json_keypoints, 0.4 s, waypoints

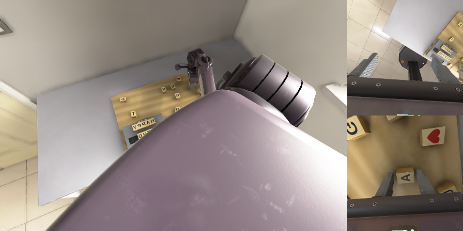R 377 -556 35, 0 0 -100, 71 -70 0, 46. L 545 191 542, 0 0 -100, 0 -100 0, 110. Base. Head -50 64. Camera 96 -50 759, 28 -34 -90, -77 -64 0
{"right": {"points": [376.8, -555.8, 155.3, 353.6, -532.8, 35.2, 400.8, -579.0, 35.4]}, "left": {"points": [545.5, 190.5, 662.1, 545.3, 125.7, 542.0, 545.2, 255.7, 542.2]}, "base": [0.0, 0.0, 0.000], "head": [-0.877, 1.108]}

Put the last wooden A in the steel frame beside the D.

{"right": {"points": [377.0, -555.9, 155.0, 363.1, -541.9, 34.9, 391.6, -569.9, 35.0]}, "left": {"points": [545.3, 190.6, 662.0, 545.2, 125.7, 542.0, 545.1, 255.7, 542.1]}, "base": [0.0, 0.1, 0.000], "head": [-0.875, 1.109]}
